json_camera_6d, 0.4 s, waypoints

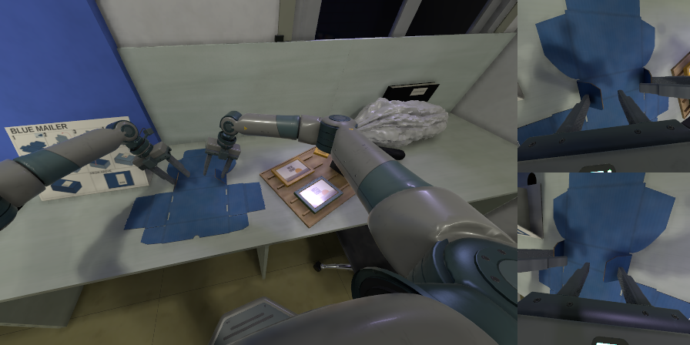R -196 4 762, -41 68 61, 90 17 41, 67. L -340 21 742, 40 58 71, 90 -40 -18, 68. Base. Head -20 46. Camera 611, 0 -69 -72
{"right": {"position": [-0.196, 0.004, 0.762], "rotation": [-0.175, -0.708, 0.684, 0.897, 0.171, 0.407], "gripper": 0.067}, "left": {"position": [-0.340, 0.021, 0.742], "rotation": [-0.174, -0.710, 0.682, 0.899, -0.397, -0.184], "gripper": 0.068}, "base": [0.000, 0.000, 0.000], "head": [-0.351, 0.800]}

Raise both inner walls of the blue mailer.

{"right": {"position": [-0.141, 0.027, 0.729], "rotation": [-0.174, -0.710, 0.682, 0.973, -0.018, 0.230], "gripper": 0.096}, "left": {"position": [-0.378, 0.056, 0.699], "rotation": [-0.174, -0.708, 0.685, 0.974, -0.226, 0.014], "gripper": 0.082}, "base": [0.000, 0.000, 0.001], "head": [-0.350, 0.800]}
